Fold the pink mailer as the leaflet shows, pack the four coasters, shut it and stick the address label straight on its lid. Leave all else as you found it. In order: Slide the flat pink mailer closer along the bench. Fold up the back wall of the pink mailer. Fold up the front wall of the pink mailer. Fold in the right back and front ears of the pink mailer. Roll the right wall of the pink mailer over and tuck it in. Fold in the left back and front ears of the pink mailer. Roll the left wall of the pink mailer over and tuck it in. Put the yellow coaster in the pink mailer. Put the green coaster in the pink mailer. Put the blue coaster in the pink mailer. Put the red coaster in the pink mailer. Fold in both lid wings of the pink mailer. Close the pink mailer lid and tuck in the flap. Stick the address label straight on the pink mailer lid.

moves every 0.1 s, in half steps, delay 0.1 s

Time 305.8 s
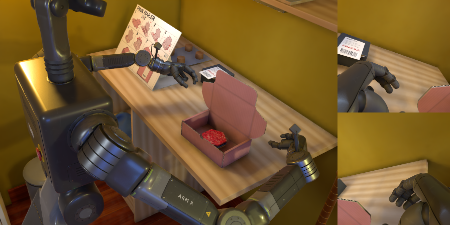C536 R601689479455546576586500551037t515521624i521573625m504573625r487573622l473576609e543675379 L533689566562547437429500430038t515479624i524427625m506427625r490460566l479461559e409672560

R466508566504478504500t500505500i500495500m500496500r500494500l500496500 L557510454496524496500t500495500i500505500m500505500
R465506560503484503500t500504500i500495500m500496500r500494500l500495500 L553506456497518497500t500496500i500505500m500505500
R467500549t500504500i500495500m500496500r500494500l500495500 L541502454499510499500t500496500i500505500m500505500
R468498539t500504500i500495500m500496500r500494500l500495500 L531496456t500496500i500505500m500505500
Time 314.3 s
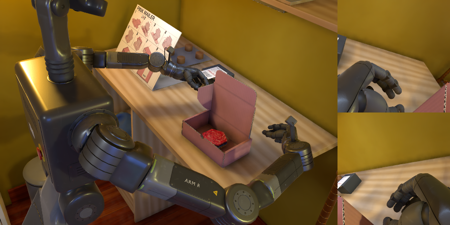C536 R597690492445544571579500561016t515531624i521562626m504562626r488563621l472564609e548669389 L545691559555544429421500438016t515468625i524438625m507438625r490460566l479461560e421664564

hold
hold
R484498509 L507498483
R470498519 L516496466501502499500
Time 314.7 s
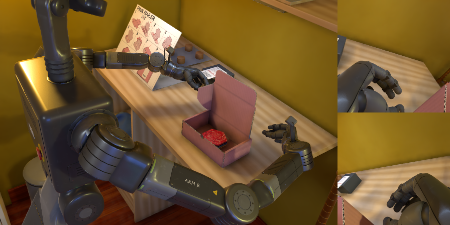C536 R598690492445544571579500562016t515531624i521562626m504562626r488563621l472564609e548668390 L545691559556544429421500438016t515468625i524438625m507438625r490460566l479461560e422664564

R462498525501502499500 L522496458
R466496523 L520496459
R466498523 L516498461
R469498523 L515496462
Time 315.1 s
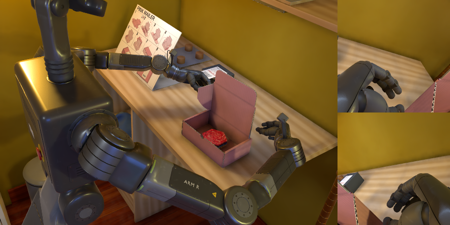C536 R592690497446544572579499561016t515531624i521562626m504562626r488563621l472564609e547670388 L548691552555544429421501439016t515468625i524438625m507438625r490460566l479461560e424664563

R470498524 L516498464
R470498527 L519498466
R471498530 L522498463t501501500
R471498533e504496517 L523498465t502501500e528486501
